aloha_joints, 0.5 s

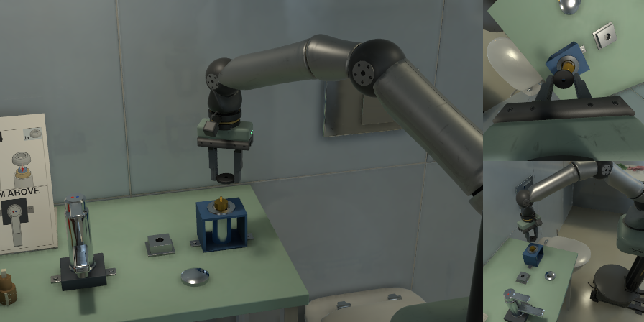R joints -33 52 5 59 -4 69 63, 591 384 168, 0 0 -100, 44 90 0, 40. Torso joints 529. Camera -838 687 898, 88 -21 -43, -23 -97 0
[-0.568, 0.907, 0.087, 1.029, -0.076, 1.211, 1.103, 0.37, 0.529]

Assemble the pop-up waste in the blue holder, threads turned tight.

[-0.547, 0.976, 0.142, 1.000, -0.124, 1.169, 0.841, 0.27, 0.529]
